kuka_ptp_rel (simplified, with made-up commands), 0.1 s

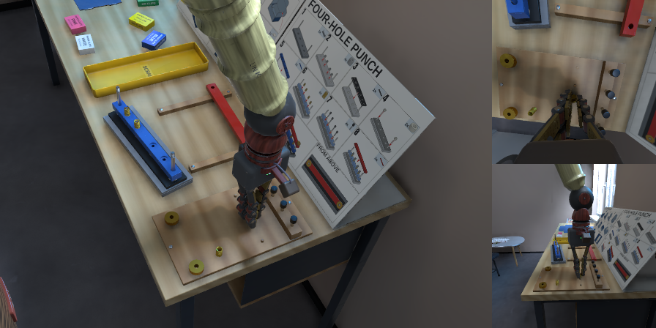R joints -6 52 37 66 0 25 -90, 646 60 30, 0 0 -100, 99 10 0, 9. Torso joints 404. Camera 264 -408 869, 39 52 -76, 85 -51 9

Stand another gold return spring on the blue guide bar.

GRIP(0.1)
